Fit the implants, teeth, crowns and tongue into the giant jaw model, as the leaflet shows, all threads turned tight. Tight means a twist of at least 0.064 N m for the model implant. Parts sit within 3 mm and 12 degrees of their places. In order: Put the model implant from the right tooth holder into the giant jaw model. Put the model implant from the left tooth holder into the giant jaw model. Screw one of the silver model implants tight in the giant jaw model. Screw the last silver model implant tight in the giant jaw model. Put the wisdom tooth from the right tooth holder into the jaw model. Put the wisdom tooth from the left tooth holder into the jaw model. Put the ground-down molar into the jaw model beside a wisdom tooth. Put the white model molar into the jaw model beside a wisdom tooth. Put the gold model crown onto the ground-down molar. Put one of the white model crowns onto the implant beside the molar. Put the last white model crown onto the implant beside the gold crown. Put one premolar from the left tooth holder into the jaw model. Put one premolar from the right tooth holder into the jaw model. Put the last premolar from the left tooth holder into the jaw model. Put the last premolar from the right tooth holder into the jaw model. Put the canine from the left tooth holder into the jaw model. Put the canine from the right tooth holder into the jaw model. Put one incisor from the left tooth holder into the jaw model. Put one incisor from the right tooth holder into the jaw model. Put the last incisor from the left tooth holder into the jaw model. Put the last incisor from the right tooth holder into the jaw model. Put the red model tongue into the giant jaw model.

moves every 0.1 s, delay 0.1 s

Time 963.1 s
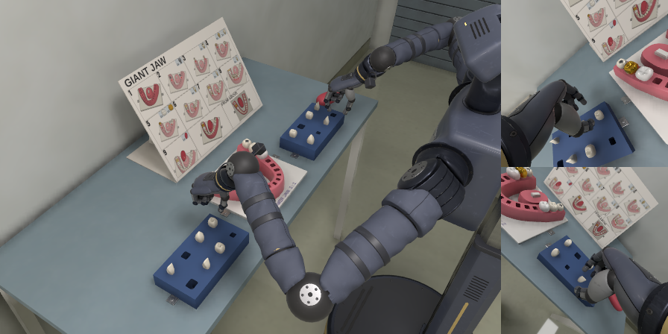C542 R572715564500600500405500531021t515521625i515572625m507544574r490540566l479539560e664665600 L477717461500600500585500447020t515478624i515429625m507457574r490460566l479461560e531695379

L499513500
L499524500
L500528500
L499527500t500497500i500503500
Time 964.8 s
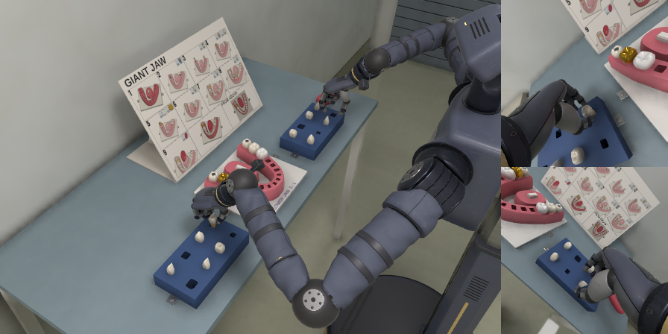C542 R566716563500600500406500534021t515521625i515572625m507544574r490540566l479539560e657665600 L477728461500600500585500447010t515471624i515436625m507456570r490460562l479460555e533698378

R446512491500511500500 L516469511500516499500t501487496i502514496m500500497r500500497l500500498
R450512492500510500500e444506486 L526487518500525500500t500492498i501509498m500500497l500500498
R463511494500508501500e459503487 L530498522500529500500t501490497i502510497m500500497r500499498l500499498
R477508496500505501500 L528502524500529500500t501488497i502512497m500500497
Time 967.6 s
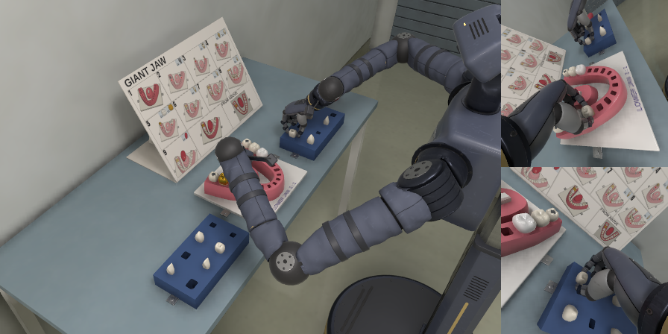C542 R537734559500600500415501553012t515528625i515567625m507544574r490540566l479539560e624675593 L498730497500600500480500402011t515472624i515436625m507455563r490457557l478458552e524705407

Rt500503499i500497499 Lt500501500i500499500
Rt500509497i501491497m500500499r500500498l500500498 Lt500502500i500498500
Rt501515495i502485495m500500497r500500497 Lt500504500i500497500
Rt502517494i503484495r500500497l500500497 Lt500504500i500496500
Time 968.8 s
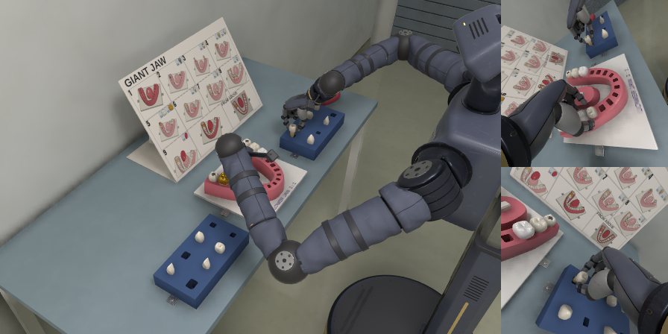C542 R537727559500600500415500553009t515530624i516565625m507544565r490541558l479541553e624673594 L497724495500600500484500401021t515478625i515428626m506456573r490458563l478460558e523704406

R501470476500484500500 L488488454500473500500
R499490464500475500500m500501498r499501499l500501499 L487498450500470500500r500501501l501501501
R493501464500471500500 L486502450500469500500r500501501
R487504468499470500500 L485503451500469500500
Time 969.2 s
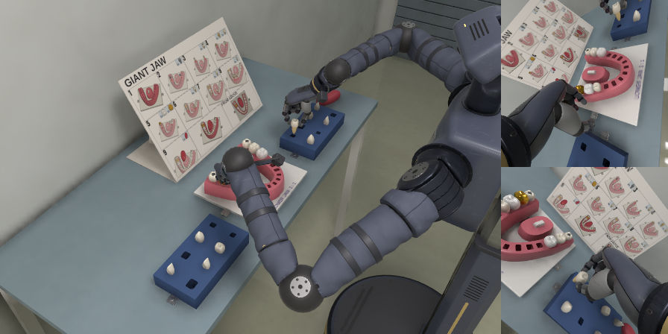C542 R537717548500600501403500526010t515530624i516565625m507545563r490541557l478542551e623666594 L492720474500600500527500404021t515478625i515428626m506457574r490459565l479461559e528699387

R481505472499471500500r500502499 L485504450500469500500
R477504473500471500500 L486504450500469500500
R475503474500470500500e478501488 L487503453500471500500
R474503476499471500500e475500485 L488503458499474500500
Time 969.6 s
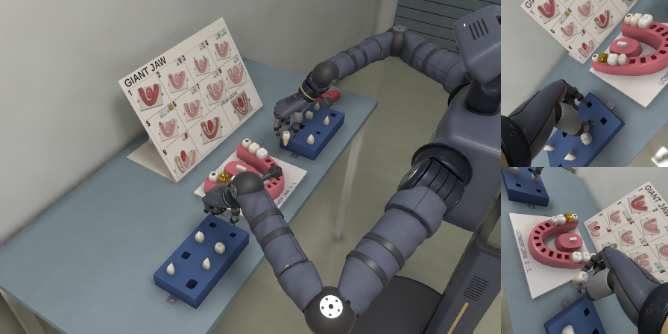C542 R528718535501600501402501481010t515530624i516565625m507545562r490543556l478542551e616668590 L485722453500600501568500427021t515478625i515428626m506457574r490459566l479461560e538688367

R475504479499473500500 L491504469499481500500
R477505481499476501500 L495505481500488500500
R483505486500482501500 L497503491500494500500
R490505491500488501500 L499501497
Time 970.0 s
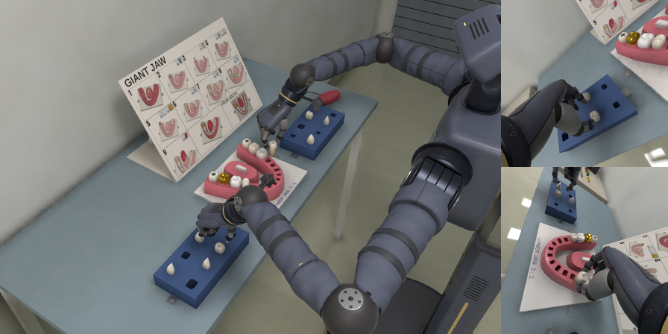C542 R517720526501600500416500445010t515530624i516565625m507545562r490543556l478542551e605670583 L482723441500600500584500446021t515478625i515428626m506457574r490459566l479461560e544672358

R496503496
hold
R500499501500500500500
hold
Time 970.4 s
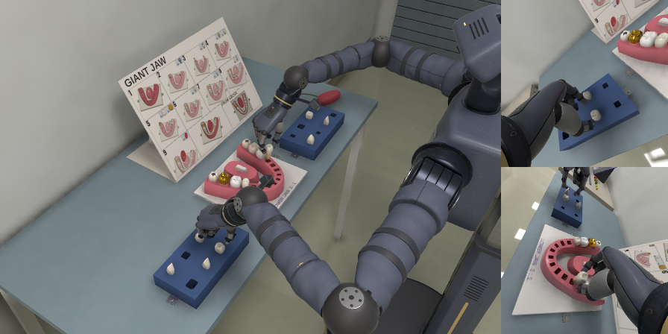C542 R516721524500600500421500439010t515530624i516565625m507545562r490543556l478542551e602672580 L482724440500600500585500447021t515478625i515428626m506457574r490459566l479461560e544671358

hold
Rt503516495
hold
hold
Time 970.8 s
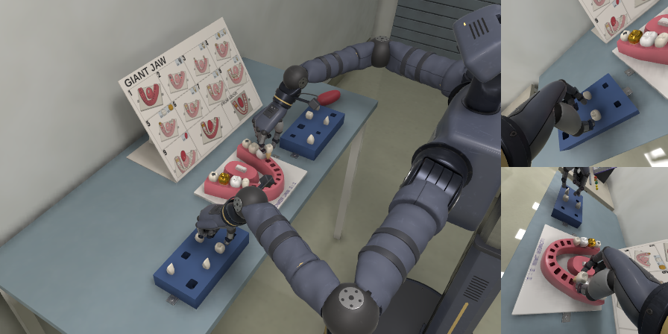C542 R515721524500600500421500439010t516530624i516565625m507545562r490543556l478542551e602672580 L482724440500600500585500447021t515478625i515428626m506457574r490459566l479461560e544671358

R500504500 L501507499500499500500
R500509500 L501515499
R500511500 L501517499
R500510500 L500516500t500495500i500506500
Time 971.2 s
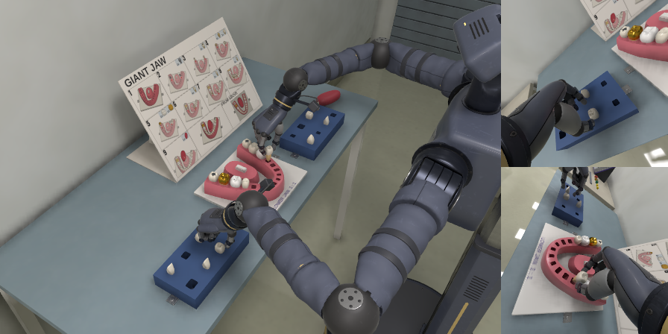C542 R515724524500600500421500439010t516530624i516565625m507545562r490543556l478542551e602673580 L482728440500600500585500447021t515478625i515428626m506457574r490459566l479461560e544672358

R501511500 L500515500t500494500
R501513500 L501513500t500495500i500507500
R500513501 L501507500t500495500i500507500
R500511500t502512497i501488497 Lt500495500i500507500
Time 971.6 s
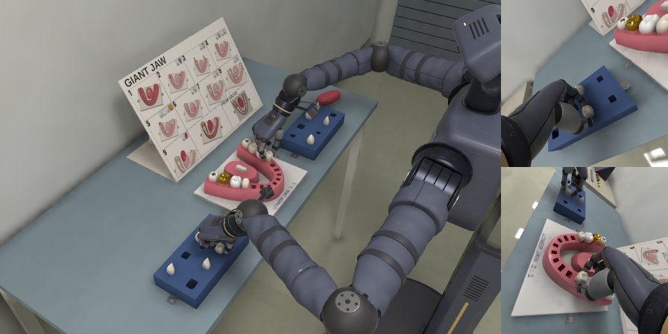C542 R515729524500600500421500439010t516530624i516565625m507545562r490543556l478542551e602676580 L482734440500600500585500447012t515473625i515434626m506456574r490459566l479461560e544675358

R501507500500499500500t500504499i500496499 Lt500496499i500506498
Rt500499500i500501500 L500501500t501489497i502512496m500500497r500500498l500500498
Rt500498500i501502500 L500501500t502483494i503517493r500500497
Rt500497500i501503500 Lt502482494m500500497r500500497l501500497
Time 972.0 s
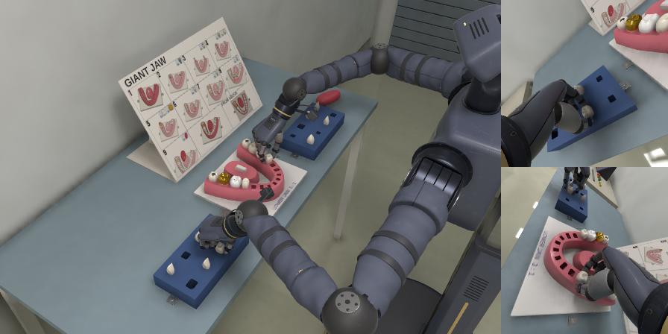C542 R516731524500600500421500438012t516529624i516567625m507545562r490543556l478542551e602677580 L482734440500600500585500447011t515472625i515437626m506456573r490459565l479461558e544675358

Rt500496500i500503500 Lm500500497r500500497
Rt500495500m500500501r500499501l500500501 Lm500500497r500500497l501499497
R500497500t499496500i499501500m500499505r500498504l501498503 L500498500i502516495m500500497r500500497
R500486500t499497500i499501500m500498507l501497504e499490501 L500489500
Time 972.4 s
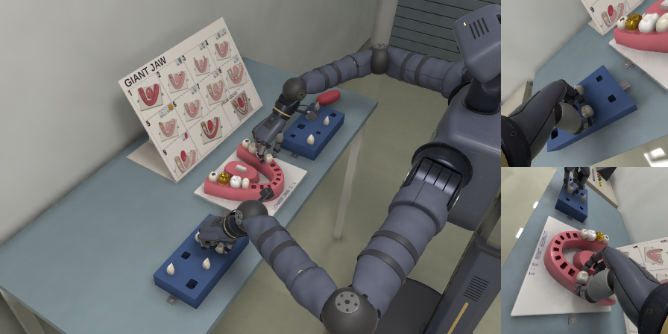C542 R516732524500600500421500438019t516524624i516570625m507545563r490542556l478542552e602677580 L482734440500600500585500447010t515472624i516437625m506456569r490460561l479460555e544675358

R502475504500502500500m499498508r500499506l500499504e501483504 L500476501t501483495m500500497r500499497l500500498
R513473520500512500500m499500506l500500503 L502463502500501500500
R524477538500522500500i500501500m500501504r500500504l500500503 L507457505500504500500m500500497l500500498
R531486550500528500500m500500502 L521469519500514500500m500500497r499499498l500499498
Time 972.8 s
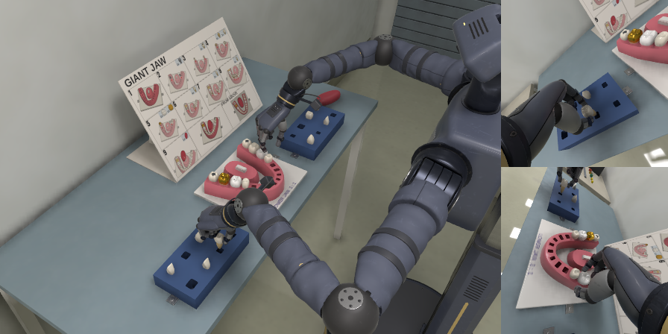C542 R519722530500600500414500449020t515522624i515571625m506543572r490541563l478540557e605672583 L482722440500600500584500446010t515471624i515437625m506456566r491459558l479460553e544671358

R534494554500531500500m500500502r500500502 L532487533500523500500
R533499555500532500500m500500501l501500501e547494522 L531500541500527499500
R532501554500532499500e544494517 L524505544500528499500
R532501554500532499500r500499501e542497513 L518505548500528500500
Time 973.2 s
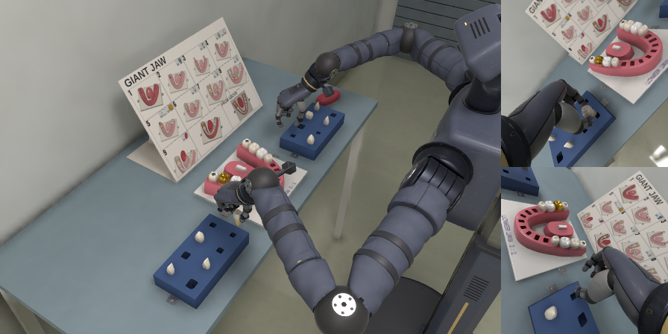C542 R534719554500600500400500493021t515522624i515572625m506543574r490541565l479539559e626667595 L495717455500600500561500421010t515471624i515437625m506456563r490458556l479459551e541679361

R533501555500531500500e538498509 L514504551500528500500
R532503552500530500500 L512503553500528500500
R528504547500527499500 L511503552501528500500
R519509533501519499500 L508503547501526500500
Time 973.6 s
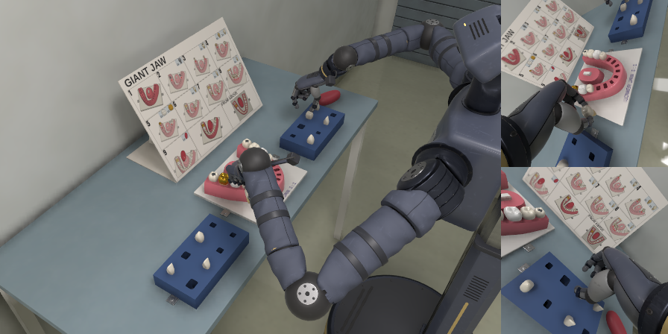C542 R548720577499600500408499539021t515522624i515572625m506543574r490540566l479540559e644667600 L501719478500600500522500402010t515471624i515437625m506456563r490458556l479459551e531698382

R511512518501511499500 L507504541500523500500
R505508507 L505505530500517500500
L503505519501510500500
R500500499 L502503508501504500500
